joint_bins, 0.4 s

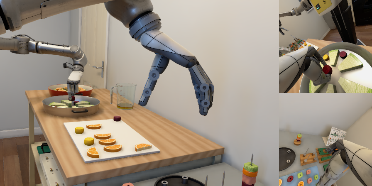R joints -5 95 25 88 -110 83 -139, 502 -663 272, 0 0 -100, 71 -71 0, 104, tips 9 -10 133, 25 112 135, 7 113 135, -11 113 131. L joints 62 71 -61 100 124 -80 -82, 553 311 76, 0 1 -100, 49 87 1, 17, tips 15 -28 134, 16 -73 135, 7 -49 68, -11 -46 60. Torso joints 712. Base. Camera 187 -1065 385, 49 85 -19, 87 -49 7

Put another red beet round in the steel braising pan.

127 128 129 128 128 128 128 255 128 128 128 128 128 128 128 128 128 128 128 128 117 119 125 121 119 134 119 5 128 128 129 128 128 128 128 128 128 128 128 128 128 128 128 128
